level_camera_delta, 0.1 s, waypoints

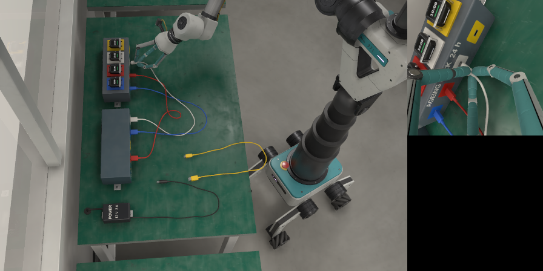R -164 1512 1073, -65 76 -2, 76 65 3, 6, tips 0 -15 197, 5 -2 200, -7 -1 200. Base. Camera 1544, 5 89 45, 100 -6 0

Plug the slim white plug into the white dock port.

R499500500500500500512t500502499i480493491m520494492 B500500500
